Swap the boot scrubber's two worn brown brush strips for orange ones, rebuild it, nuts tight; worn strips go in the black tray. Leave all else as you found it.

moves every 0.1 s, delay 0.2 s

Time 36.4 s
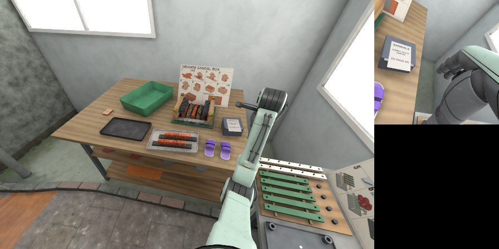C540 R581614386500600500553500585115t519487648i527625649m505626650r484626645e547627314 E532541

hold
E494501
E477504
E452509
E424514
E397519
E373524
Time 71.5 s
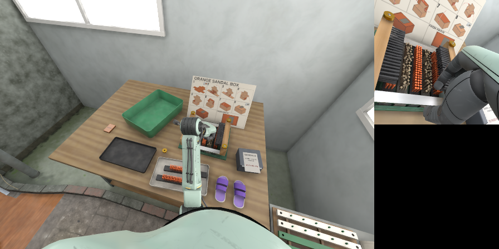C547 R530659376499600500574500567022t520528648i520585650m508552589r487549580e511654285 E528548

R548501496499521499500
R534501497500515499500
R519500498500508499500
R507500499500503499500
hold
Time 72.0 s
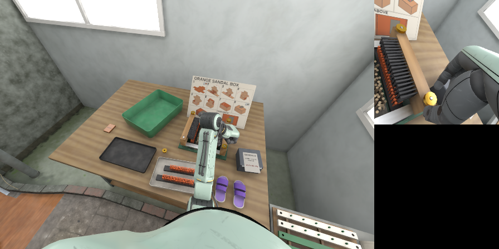C547 R553660374499600500593501538022t520528648i520585650m508552589r487549580e516652289 E528548

hold
hold
R500508499500501499500
R500516499
R500518499
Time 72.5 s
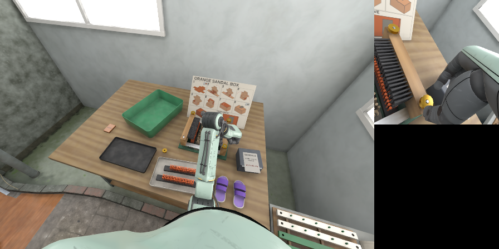C547 R555660374500600500594500535022t520528648i520585650m508552589r487549580e517652290 E528548

R500515500500500500500
R500509500
hold
hold
Rt500502500i500498500
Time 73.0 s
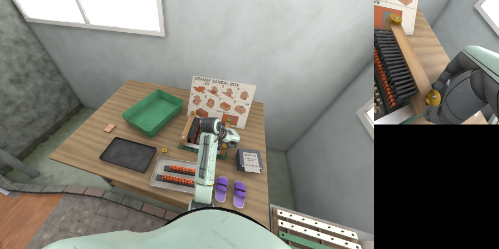C547 R555667373501600500594500535022t520528648i520585650m508552589r487549580e516654286 E528548

Rt500505500i501495500
R500501500
Rt500504500i501495500
Rt500504500i500495500
Ri500495500
Rt500499500i500499500
Rt501511497i502487496m500500499r500500498
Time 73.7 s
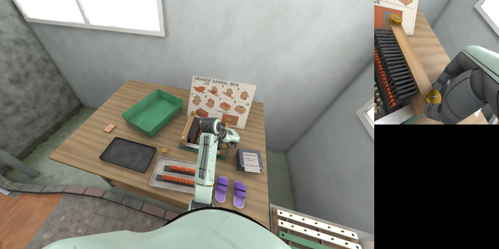C547 R555668374501600500594499535013t520533649i521579651m508553589r487549580e516654286 E528548

Rt502524492i504475491m500500496r500500496
Rt503534487i506466486
R500499500500499500500m500500496r500500496
R500499500500494500500t503533488i506467486m500500496r500500497
R500499500500488500500m500500496r500500497
R500499500500482501500m500500496r500500497
R500499501500478501500m500500496r500501497
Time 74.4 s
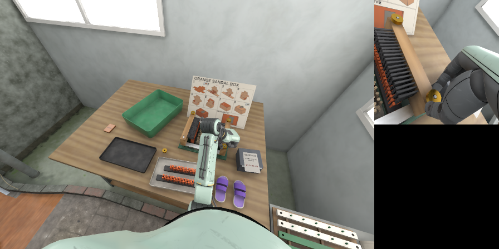C547 R555668373501600500593499538010t521535648i521577650m508553584r487549574e516654285 E528548

R499499503500472501500
R498499504501467501500t501532488m500500497r500501497
R496499505501465501500t501531488i506466486m500501497r500501497
R493499506501465501500t507530488i506466485
R489499506501465502500
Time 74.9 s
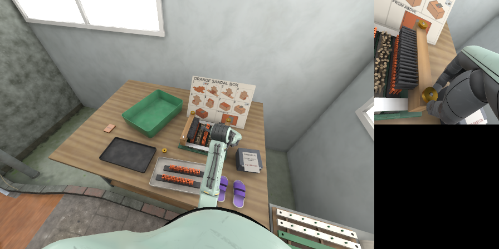C547 R556668373501600499568500574005t516540647i521576650m508553579r487550570e518657279 E528548

R488499503500465502500t507510497i504474488m500500499r500501499
R490500498499465502500m500500499
R494500494499465501500i504472488
R496500492499465501500t508506498i504471486
R497500492499467501500t508507498i505470486
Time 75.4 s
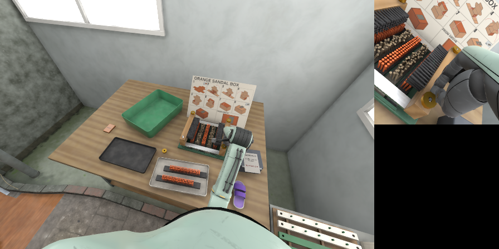C547 R555667374502600500510500599000t514565638i523567648m508554576r487551568e525655278 E528548

R498501492499479502500t509508497i506468485
R499501492499492502500
R500501492499498501500t509509497i506467484
Ri506466484
hold
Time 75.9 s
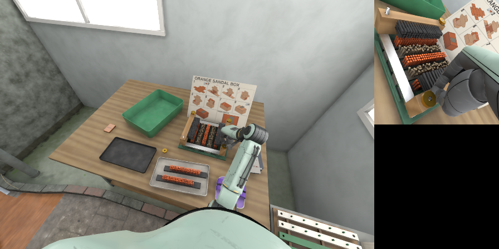C547 R555667374501600501466499594000t513565639i522569650m508554576r487551567e532652283 E528548

R500501498t509510496i506465483
R501500503
R502494504t510512495i506466483
R502487502
R501483501t507485508i498504501m500498514r500497512
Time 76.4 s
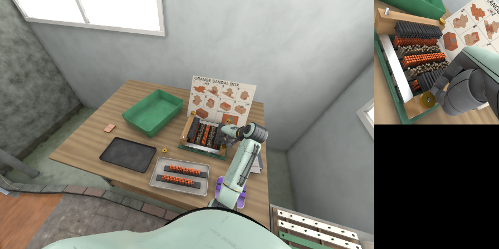C547 R555667376500600500466500594000t513563641i523565650m508555576r487551567e532652285 E528548

R500485500t507488508
R500491500m500499512
R500497500t507499501i501491497m500500502r500500503
Rt503509496i502486496m500500496r500500496
Rt503520491i504476491r500500496
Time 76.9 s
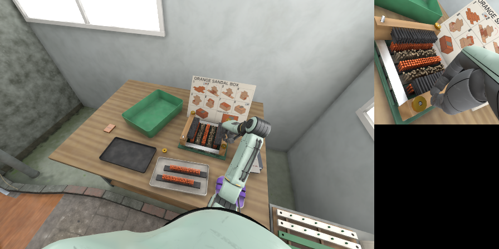C547 R556660377500600500466500594000t517551648i522568650m508552589r487548579e534650288 E528548

Rt502513495i502486495m500500496
Rt501504498i500495498m500500496r500500497
R500500500500502500500t500500499i498500499
R500499499500509500500t501493500i499507501m500500501r500500499
R499499498500518500500t501483501i498517502m500500505r500500504
